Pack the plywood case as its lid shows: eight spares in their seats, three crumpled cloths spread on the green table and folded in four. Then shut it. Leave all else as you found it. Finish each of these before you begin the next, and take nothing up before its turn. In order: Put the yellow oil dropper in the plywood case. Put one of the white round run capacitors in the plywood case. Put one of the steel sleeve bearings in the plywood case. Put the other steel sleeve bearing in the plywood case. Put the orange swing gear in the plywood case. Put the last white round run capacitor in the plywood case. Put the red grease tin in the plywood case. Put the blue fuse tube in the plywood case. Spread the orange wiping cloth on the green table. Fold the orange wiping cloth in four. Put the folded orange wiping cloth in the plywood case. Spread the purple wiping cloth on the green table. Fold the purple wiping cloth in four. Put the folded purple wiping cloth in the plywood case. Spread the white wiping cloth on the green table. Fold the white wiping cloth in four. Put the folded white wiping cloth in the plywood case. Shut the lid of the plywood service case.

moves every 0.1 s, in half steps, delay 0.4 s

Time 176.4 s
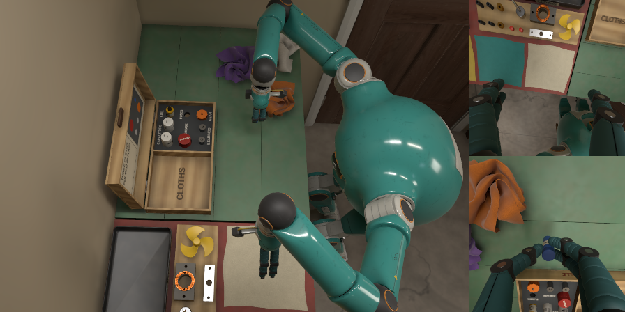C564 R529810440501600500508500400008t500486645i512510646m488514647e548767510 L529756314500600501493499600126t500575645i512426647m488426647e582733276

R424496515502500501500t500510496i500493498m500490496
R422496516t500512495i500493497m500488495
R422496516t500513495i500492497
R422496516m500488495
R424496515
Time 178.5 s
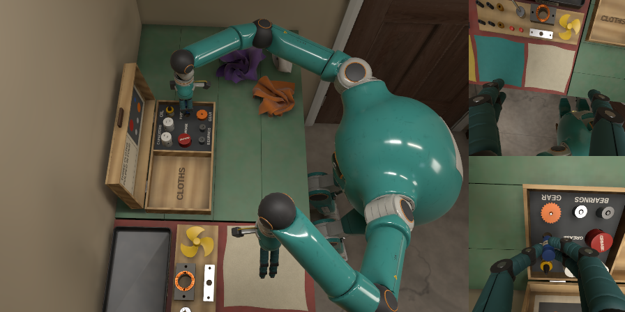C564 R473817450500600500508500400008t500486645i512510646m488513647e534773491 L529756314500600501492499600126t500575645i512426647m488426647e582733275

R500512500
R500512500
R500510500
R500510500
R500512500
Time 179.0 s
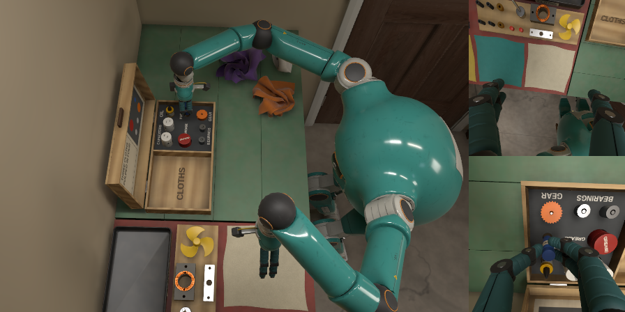C564 R473820450500600500508500400008t500486645i512510646m488513647e534774491 L529756314500600501492499600126t500575645i512426647m488426647e582733275

R500512500
R500512500
R500512500
R500510500
R500510500
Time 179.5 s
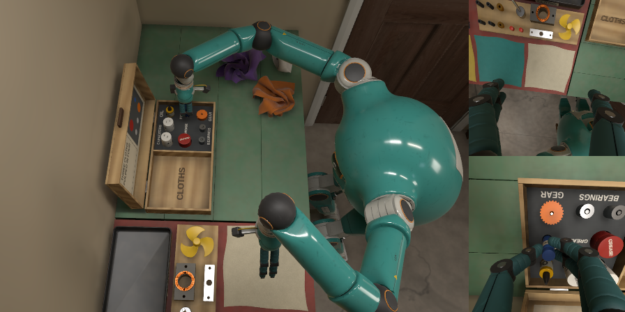C564 R473823450500600500508500400008t500486645i512510646m488513647e534776491 L529756314500600501492499600126t500575645i512426647m488426647e582733275

R500512500
R500512500
R500500500t500511496m500490496
Rt500511495i500494498m500489496
hold
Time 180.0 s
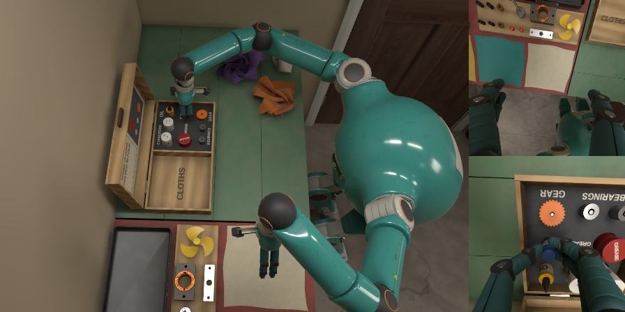C564 R473826450500600500508500400008t500486645i512510646m488513647e534777492 L529756314500600501492499600126t500575645i512426647m488426647e582733275

hold
hold
hold
Rt500509496i500495498m500490496
Rt500504499i500498500m500496499
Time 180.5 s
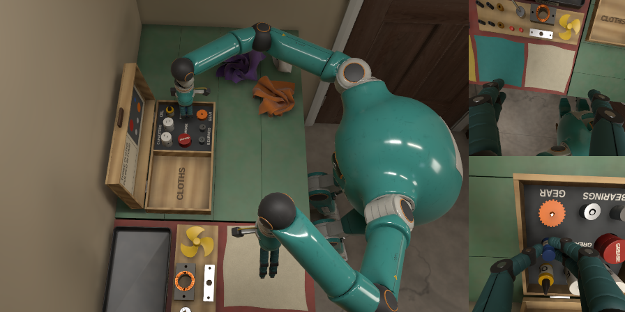C564 R473826450500600500508500400008t500487645i512510646m488513647e534777491 L529756314500600501492499600126t500575645i512426647m488426647e582733275

Rt500499500i500501500m500501500
Rt500498500i500502500m500502500
Rt500497500i500503500m500503500
Rt500496500i500505500m500504500
Rt500495500i500508500m500504500
Rt500497500i500506500
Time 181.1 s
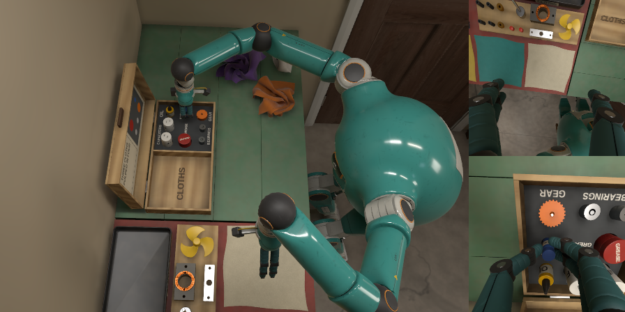C564 R473826450500600500508500400011t500485646i512511647m488515647e534777491 L529756314500600501492499600126t500575645i512426647m488426647e582733275

Rm500501499
hold
hold
hold
R500484500
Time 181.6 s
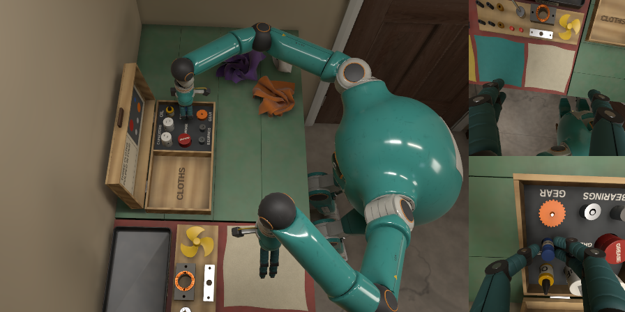C564 R473826450500600500508500400022t500480646i512519647m488519646e534777492 L529756314500600501492499600126t500575645i512426647m488426647e582733275

R500468500
R503452500
R507446500t500498500i500502500m500502500
R519446501501504498500
R532452500501506498500t500496500i500504500m500504500
R543460501500506500500t500496500i500504500m500504500
R549466503500506500500t500496500i500504500m500504500
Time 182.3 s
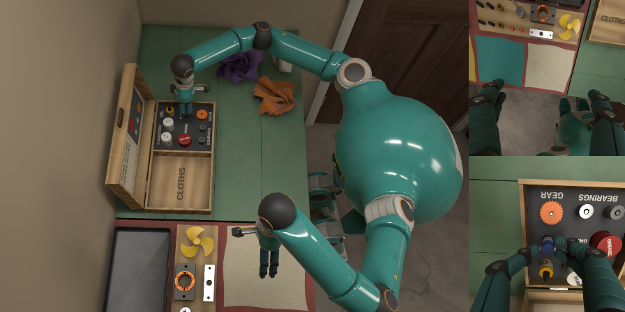C564 R473819450500600500508500400022t500480646i512519647m488519646e534773491 L529756314500600501492499600126t500575645i512426647m488426647e582733275

R552468502500508500500t500496500i500504500m500504500e525476534
R549470503500508500500t500496500i500504500m500504500e525464530 Le500500500
R540476502498506499500e521470522
R530484502500504497500i500502500m500502500
R516492502
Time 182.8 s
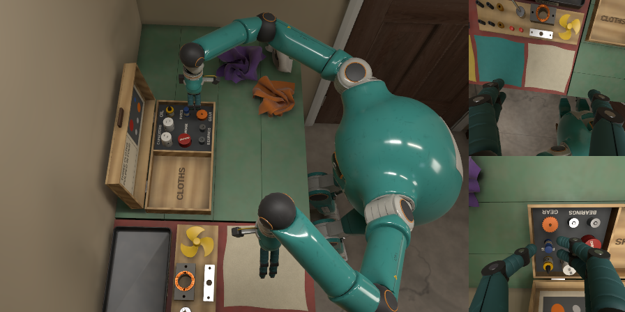C564 R483807450500600501503501400032t500475646i512524647m488524646e538768498 L529756314500600501493499600126t500575645i512426647m488426647e582733275

hold
hold
hold
Le506494502 B496498498
B484494491
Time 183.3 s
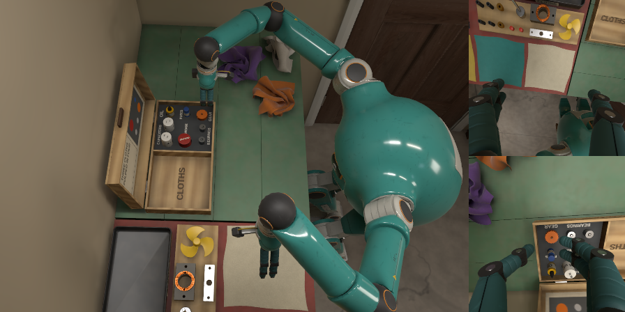C564 R492803451500600501498501400039t500471646i512527647m488528646e542764502 L529756314500600501493499600126t500575645i512426647m488426647e582733276

B469489482
B458486476
B455484475
B461486479
B474491486
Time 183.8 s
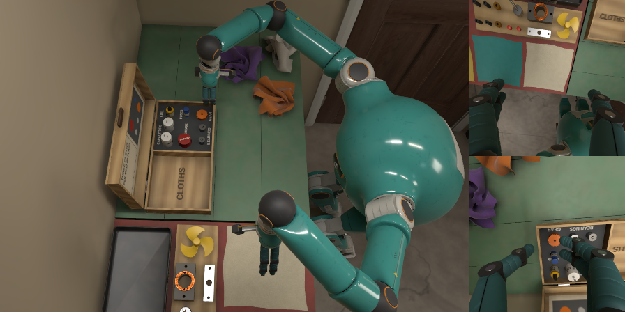C564 R498803457501600501496501400039t500471646i512528647m488528646e550764507 L532757319501600501495499600126t500575645i512426647m488426647e585733280

R495502497500500500500
hold
hold
hold
R503498502
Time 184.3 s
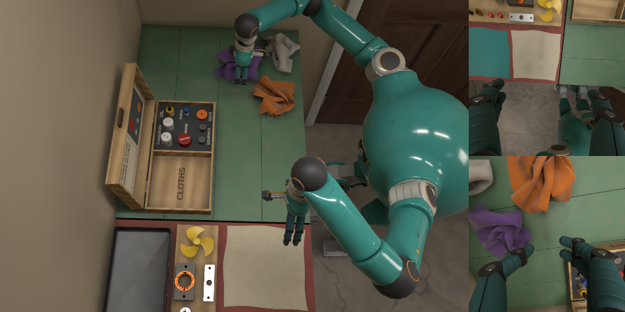C564 R521802473500600500489500401039t500471646i512528647m488528646e575764519 L546755334500600500502500600126t500575645i512426647m488426647e595732290

hold
hold
R498500506500492500500e503490502 L499510519500498500500t500498500i500502500m500502500
R501498513500484500500 L500520542500494500500t500495502i500504502m500504502e484498506
R502498521500478500500 L500530563500490500500t500483505i500513504m500513504e468506514
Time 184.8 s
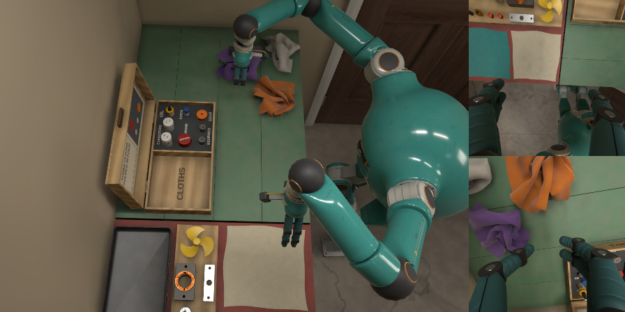C564 R519802472500600501489501401039t500471646i512528647m488528646e574764518 L545756333500600501501499600126t500575645i512426647m488426647e594733290

R502502526500474500500 L498538572500490500500t500494500i500507500m500507500e463508521
R499496526500472500500 L498536579500490500500t500496500i500500499m500500499e468496529
R502496526500472500500 L501536579502488501500t500494501i500504501m500504501
R502496526500472500500 L501538579502488501500t500500498i500501498m500501498
R502496526500472500500 L499538578500490500500t500494498i500508499m500508499
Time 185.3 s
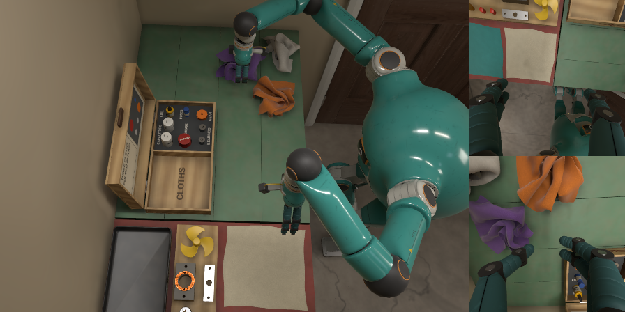C564 R519802476500600500505500400039t500471646i512528647m488528646e576763521 L544762344500600500495500600111t500563649i512436649m488436649e589732293

R500498524500470500500 L498538579501490498500t500495497i500506498m500506498
R500500524500470500500 L498538579503488500500t500492499i500509499m500509499e469488547
R502498526500472500500 L501538579502488501500t500494499i500510499m500510499e468492549
R502496526500472500500 L501536579500488500500t500494500i500511500m500511500e459506552
R501498523500472500500 L499538578500488500500t500494500i500505500m500505500e458510556
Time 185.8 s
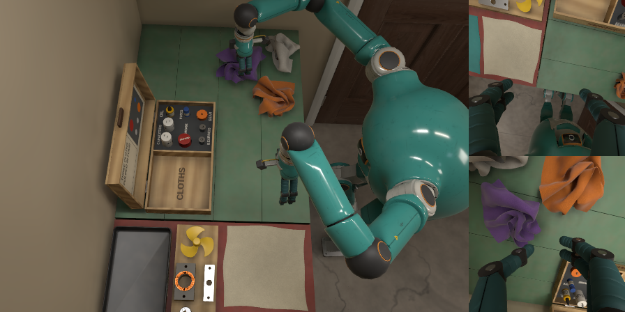C564 R519801483500600500531500405039t500471646i512528647m488528646e579763523 L544772366500600500485500599101t500559646i512441647m488441647e580730303

R499498522500472500500 L498538577502490501500t500494500i500505500m500505500
R499498522500472500500 L499536578502490501500t500493500i500505500m500505500
R501498520500470500500 L500536580500488500500t500493500i500509500m500509500
R501500520501470498500 L500536580500488500500t500492500i500505500m500505500
R501500523501472498500 L500532580502490501500t500493500i500505500m500505500
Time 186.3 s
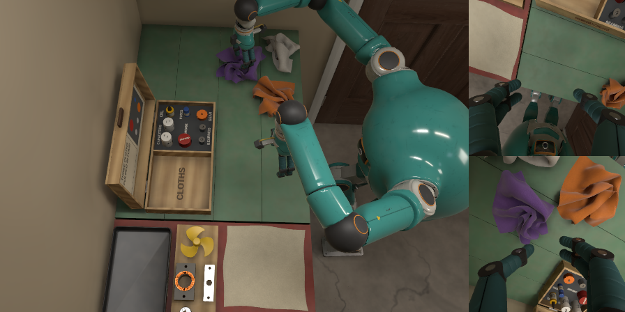C564 R519801489500600500555500416039t500471646i512528647m488528646e581763526 L543782387500600500474500597080t500549646i512452647m488452647e570731318

R501498523500472500500 L498528582502492501500t500496500i500505500m500505500e484502572
R501498520500472500500 L498526582500492500500t500496500i500505500m500505500e486504578
R502498518500472500500 L497526584500492500500t500496500i500505500m500505500e488510580
R500500517500472500500 L498526582502492501500t500493499i500505499m500505499e491512579
R500500517500472500500 L498524582502492501500t500482496i500513498m500513498e496512578
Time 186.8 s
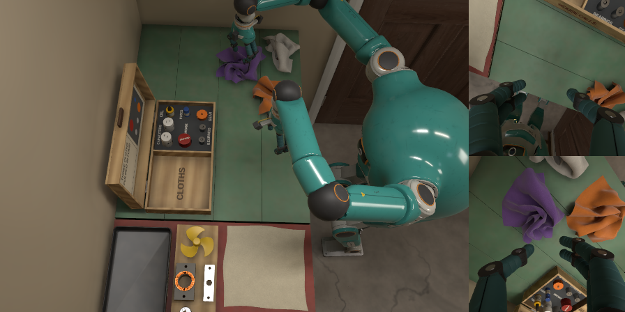C564 R520800495500600500575500434039t500471646i512528647m488528646e583763527 L543791408500600500465500594061t500539646i512461647m488461647e563732337

R500500514500472500500 L499524585502492501500t500498500i500502500m500502500
R500500514500472500500 L499526585500492500500t500492498i500507499m500507499
R500500514500470500500 L498526582500492500500t500503502i500498501m500498501
R501500516500470500500 L498528579502492501500t500497500i500502500m500502500
R502500514500470500500 L499534575502492501500t500503501i500500501m500500501
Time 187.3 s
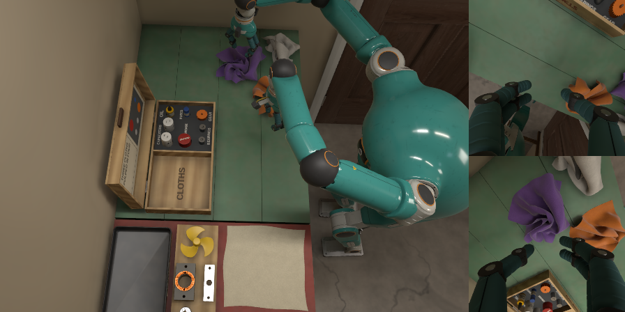C564 R520800499500600500590500456039t500471646i512528647m488528646e585763528 L542797431500600500458500591038t500526644i512471646m488471646e561735359

R501500508500474500500 L500548563502494501500
R499500504500480500500 L499562546
R499500502500486500500 L499558529
R500500500500490500500 L500546514
R501500498500494500500 L501524506
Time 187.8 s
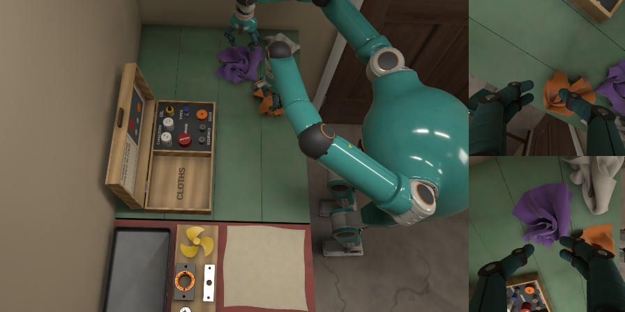C564 R520800503500600500598500482039t500471646i512528647m488528646e586764529 L542807451500600500452501588039t500528645i512472646m488472646e563744381

hold
L500500500
hold
hold
hold
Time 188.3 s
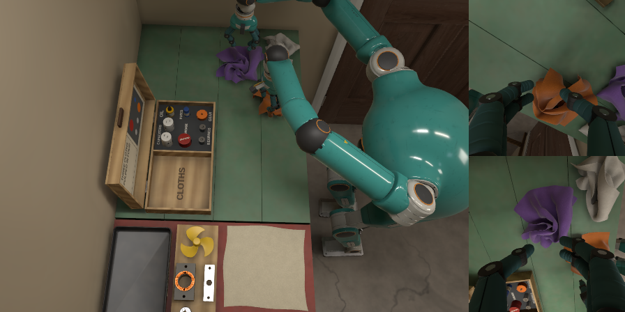C564 R520800503500600500600500490039t500471646i512528647m488528646e586764529 L542816456500600500452500588040t500529645i512472647m488472647e563750385

L497504500500508500500t500499500i500502500m500502500
L496510502500518500500t500494499i500505499m500505499
L495516504500528500500t500498500i500502500m500502500
L495520504500532500500t500491498i500508498m500508498
L494520505500534500500t500499500i500501500m500501500
L494520505500536500500t500493499i500506499m500506499
L494520505500536500500t500500501i500500501m500500501
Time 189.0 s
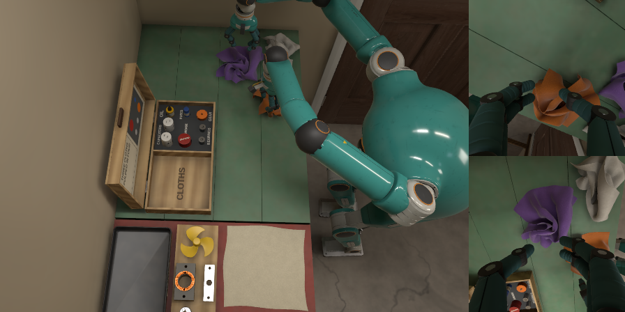C564 R520800503500600500599500490039t500471646i512528647m488528646e586764529 L541818456500600500462500593034t500526645i512475646m488475646e563752385

L495522504500534500500t500495499i500504499m500504499
L495528504500526500500t500504501i500498501m500498501
L498536503500516500500
L499534502
L500526500500502500500
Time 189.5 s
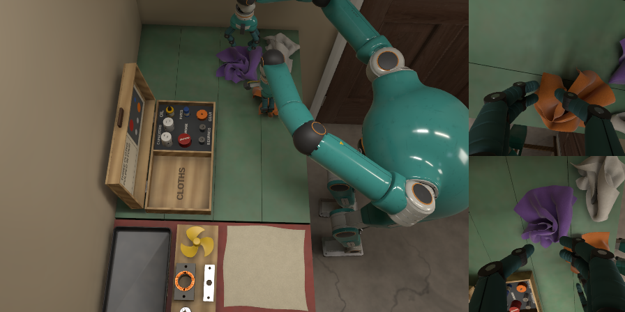C564 R520800503500600500599500490039t500471646i512528647m488528646e586764529 L539824457500600500494500600024t500521644i512479646m488479646e562757387

L500516500
L500506500
hold
hold
hold
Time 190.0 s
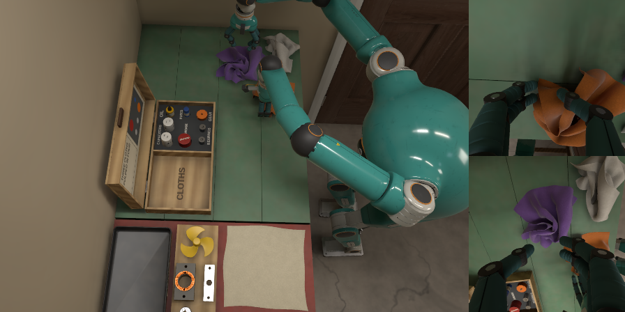C564 R520800503500600500599500490039t500471646i512528647m488528646e586764529 L539831457500600500502500600029t500524645i512478646m488478646e562762388

hold
L500504500
L500506500
L500508500
L500508500
L500510500
L500510500
L500508500
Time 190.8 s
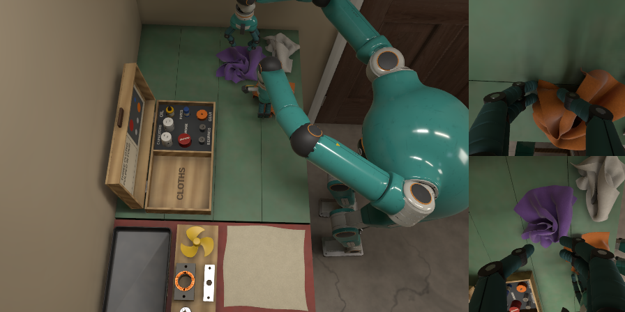C564 R520800503500600500599500490039t500471646i512528647m488528646e586764529 L539832457500600500501500600029t500524645i512478646m488478646e562762388

L500508500
L500508500
L500510500t500500501
L500510500
L500500500
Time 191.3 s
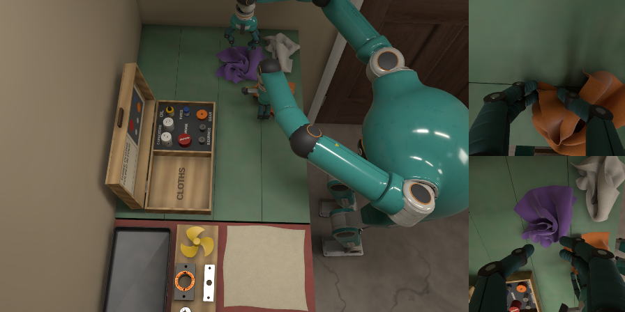C564 R520800503500600500599500490039t500471646i512528647m488528646e586764529 L539835457500600500501500600030t500524645i512478646m488478646e561763388

hold
hold
hold
hold
hold
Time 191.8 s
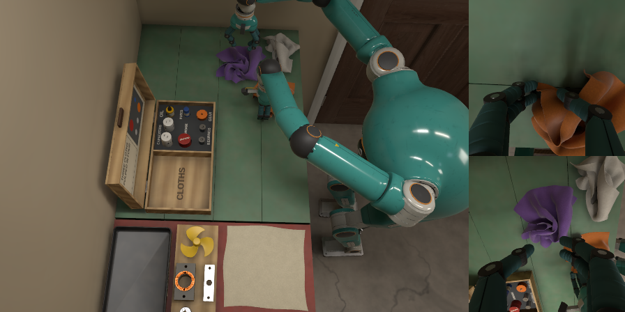C564 R520800503500600500599500490039t500471646i512528647m488528646e586764529 L539835457500600500501500600030t500524646i512477647m488477647e561764388

hold
L500502500
L500504500
hold
L500504500500500500500t500498500i500502500m500502500
Lt500495498i500503499m500503499
Lt500490497i500507498m500507498
Lt500488496i500509497m500509497
Lt500492498i500507499m500506499
L500502500t500498500i500503500
L500502500t500502501i500500501m500500501
L500504500t500503502i500499501m500499501
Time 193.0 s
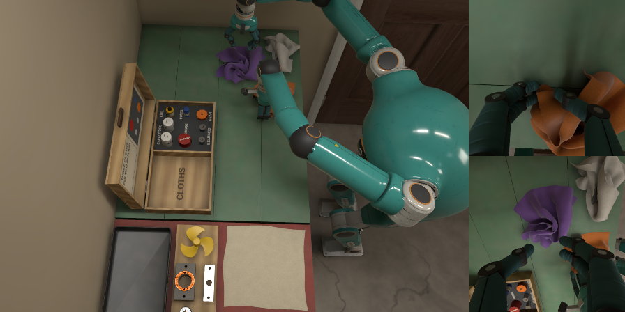C564 R520800503500600500599500490039t500471646i512528647m488528646e586764529 L539836457500600500501500600015t500515643i512483645m488483645e561764388

Lt500503502i500498501
Lm500498501
Li500498501
Lt500503501i500497501
Lt500504502m500497502
Lt500505502i500497502
Lt500503502i500499502m500499502
Lt500498500i500501500m500501500
Lt500491497i500506498m500506498
L500504500t500488495i500508497m500508497
Lt500491497
L500502500t500492497i500507498m500507498
L500502500t500496499i500504499m500504499
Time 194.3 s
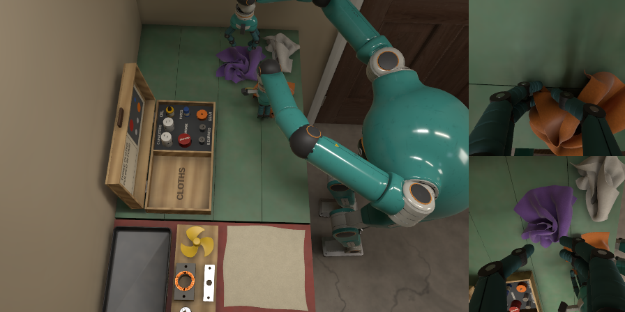C564 R520800503500600500599500490039t500471646i512528647m488528646e586764529 L539836457500600500501500600011t500514644i512486646m488486646e561764388

L500504500t500499500i500501501m500503500
Lt500501502i500498502m500501501
Lt500503502i500497502m500499501
hold
Lm500499501
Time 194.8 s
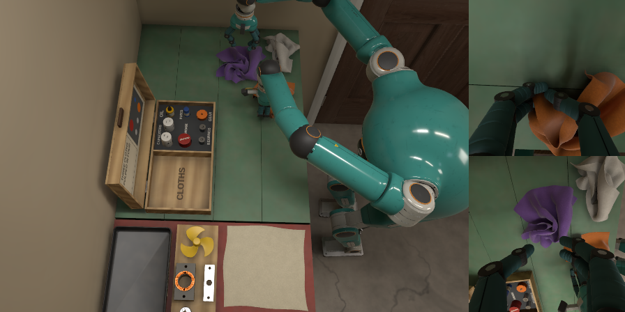C564 R520800503500600500599500490039t500471646i512528647m488528646e586764529 L539836457500600500501500600000t500506642i512493644m488492644e561764388

hold
Lt500497499i500501500m500503500
L500504500t500491496i500506498m500507498
Lt500489495i500508497m500509497
Lt500488494i500508496m500511496
Lt500480488i500514493m500518492
Lt500476484i500517491m500522489
Lt500476484
Lm500523489
hold
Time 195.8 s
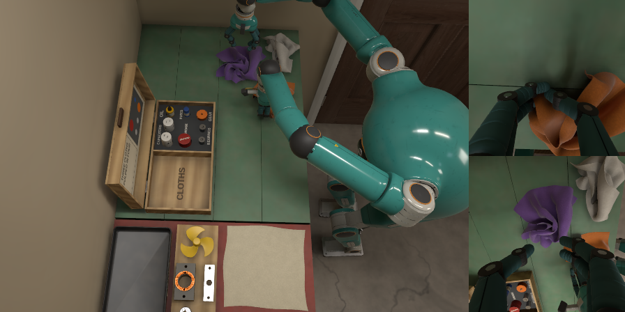C564 R520800503500600500599500490039t500471646i512528647m488528646e586764529 L539836457500600500501500600000t500504642i512497643m488492644e561764388

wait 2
L500494500
L500488500
L501478496t500476484m500523488
L501474491502496501500i500515492
L499476487500488500500
L500480486500480500500
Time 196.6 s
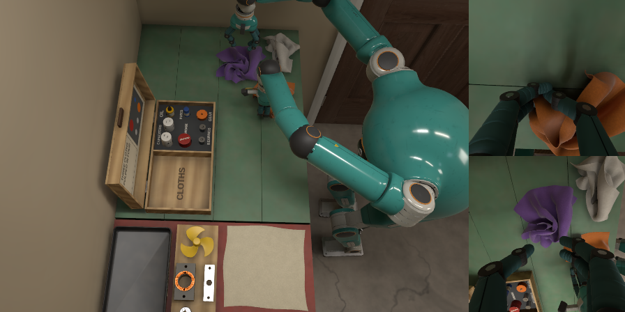C564 R520800503500600500599500490039t500471646i512528647m488528646e586764529 L539835457500600500501500600000t500503642i512500642m488493645e561763388

L503482482500476500500t500476483i500515491
L502484480500474500500
L502484480500474500500
L502484480498474499500
L502484480498474499500
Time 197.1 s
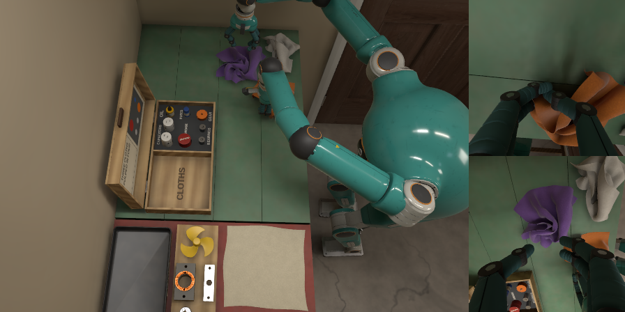C564 R520800503500600500599500490039t500471646i512528647m488528646e586764529 L539829454500600500491500600000t500503642i512500643m488493645e560758383

L502484480500476500500
L502486484500480500500m500523488
L501490488501486498500
L502496494
L501498498500498500500
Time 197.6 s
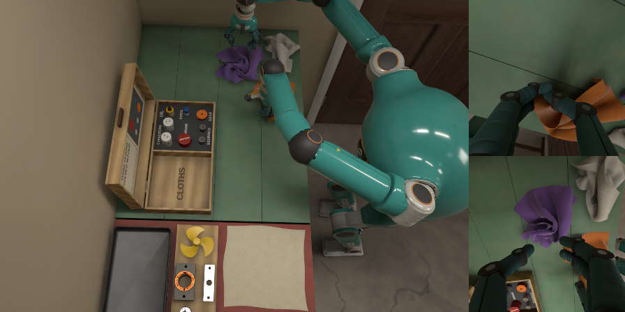C564 R520800503500600500599500490039t500471646i512528647m488528646e586764529 L540825449500600500467500595000t500502642i512500643m488493645e559753377

hold
hold
hold
hold
hold
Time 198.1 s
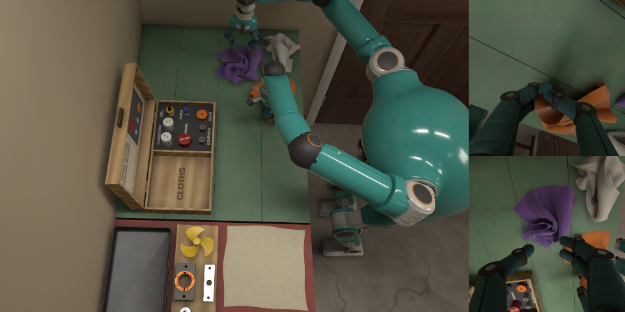C564 R520800503500600500599500490039t500471646i512528647m488528646e586764529 L540823447500600501459500591000t500502642i512500643m488493645e558752375

hold
L499500492500492500500
L497498480500482500500
L495496472500476500500
L496498468500472500500m500523488
L495498465500468500500
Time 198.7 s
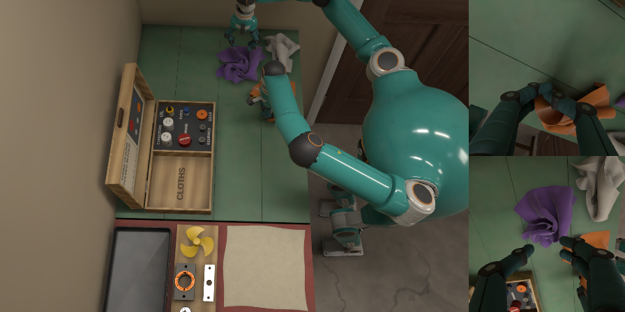C564 R520800503500600500599500490039t500471646i512528647m488528646e586764529 L540823447500600500459500591000t500502642i512500643m488493645e558752375

L495498462500468500500
L495496462498468499500
L494496464498468499500
L494496467500468500500e501482471
L495498465500468500500e502480472
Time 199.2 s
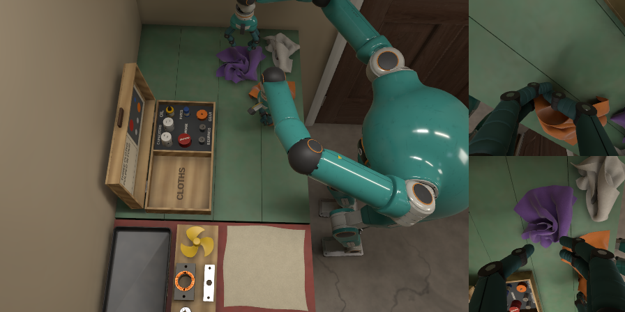C564 R520800503500600500599500490039t500471646i512528647m488528646e586764529 L539823439500600501437499578000t500502642i512500643m488493645e557748367

L495496465500468500500
L494498464500470500500
L494496464500470500500
L495496462498468499500
L495496465498468499500
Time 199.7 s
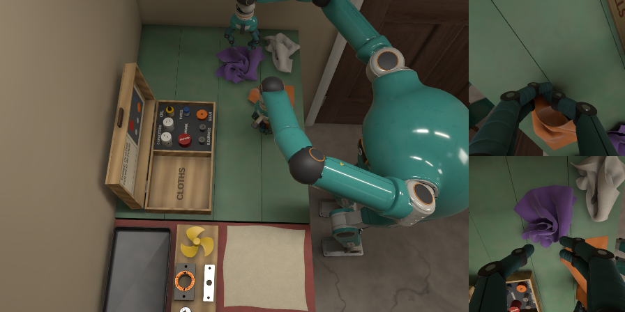C564 R520800503500600500599500490039t500471646i512528647m488528646e586764529 L538822429500600500417500556000t500502642i512500643m488493645e557744359

L494498467500470500500
L495498472500476500500
L498498479500482500500
L500500490500490500500
L500500497
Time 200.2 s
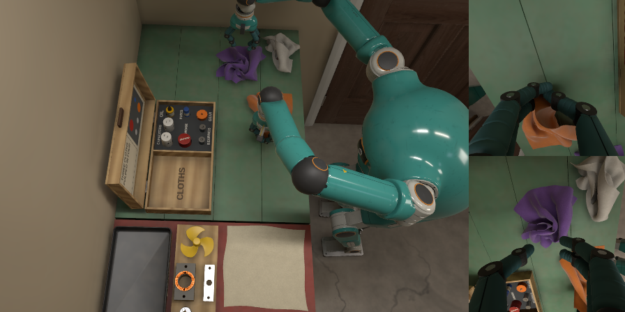C564 R520800503500600500599500490039t500471646i512528647m488528646e586764529 L537821419500600500405500530000t500502642i512500643m488493645e557741350

hold
hold
R502504480500496500500t500501500m500499500
R506508457500492500500i500499500m500500501
R508512437500488500500t500504499i500497499m500497499
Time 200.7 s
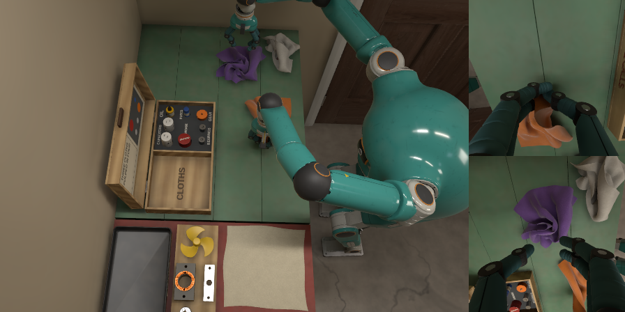C564 R520800503500600500599500490039t500471646i512528647m488528646e586764529 L536821416500600500402500519000t500502642i512500643m488493645e558740348

R509514425500484500500t500503500i500497500m500497500
R509516421500482500500t500504499i500497499m500497499
R509516421500484500500t500502500i500498500m500498500
R510520419500484500500t500502500i500498500e473508479
R511526422498482499500t500506498i500496499m500496499e473510479
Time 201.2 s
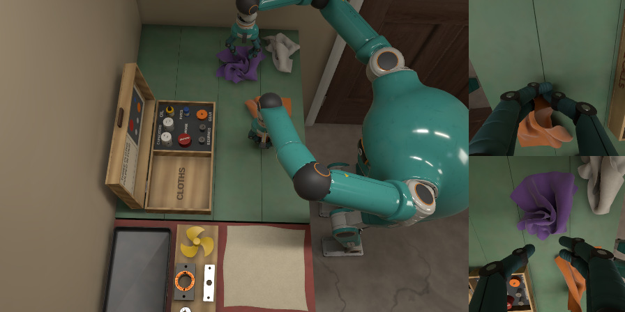C564 R521803491500600500600500498035t500474645i512526646m488526646e583765527 L536821416500600500402500519000t500502642i512500643m488493645e558740348

R513540433498480499500t500501500i500499500m500499500e480514483
R515554447500480500500t500504499i500497499m500496499
R513548460499482502500t500499501i500500501m500500501
R508538474498488499500t500504499i500496499m500497499
R505520486498494499500t500497501i500501501m500501501
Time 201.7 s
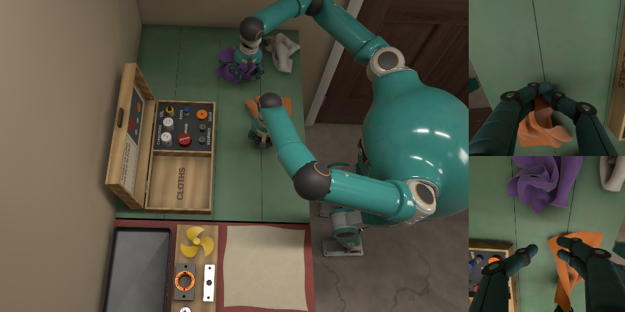C564 R525810471500600500599500515026t500479644i512522646m488522646e576768522 L536821416500600500402500519000t500502642i512500643m488493645e558740348

hold
Rt500497501i500502501m500501501
hold
R500502500500498500500i500499500
R501510498500494500500i500499500
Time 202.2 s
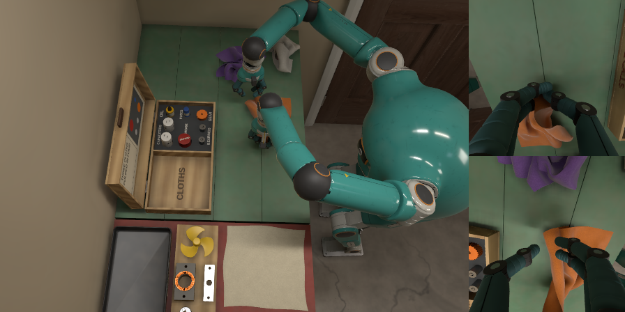C564 R527818465500600500597500524026t500478645i512521646m488522646e574772521 L536821416500600500402500519000t500502642i512500643m488493645e558740348

R502522494500488500500
R502534490502482501500t500503499i500497499m500497499
R502542490502480501500t500499500i500499500m500499500
R503544492500486500500t500500501i500501500
R502544497i500501501
R501536498i500501500
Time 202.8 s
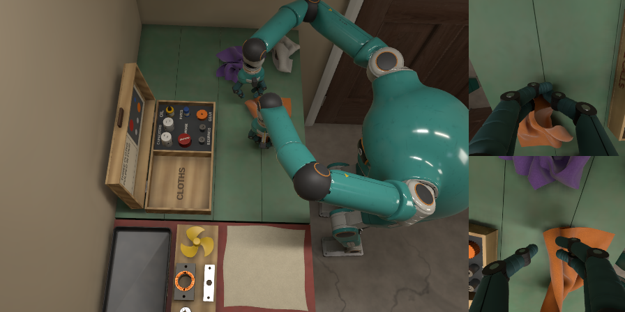C564 R527821464500600500595500530027t500477645i512521647m488522647e574774520 L536821416500600500402500519000t500502642i512500643m488493645e558740348

R500526500
hold
R500504500
hold
hold
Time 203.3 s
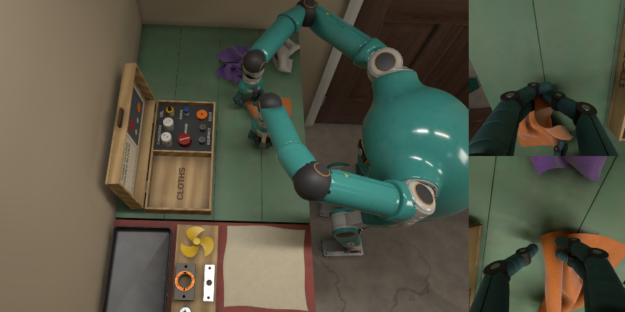C564 R528831462500600500592500538026t500477646i512521647m488521647e574779520 L536821416500600500402500519000t500502642i512500643m488493645e558740348

hold
R500502500
R500506500
R500508500
R500510500
R500510500
R500508500
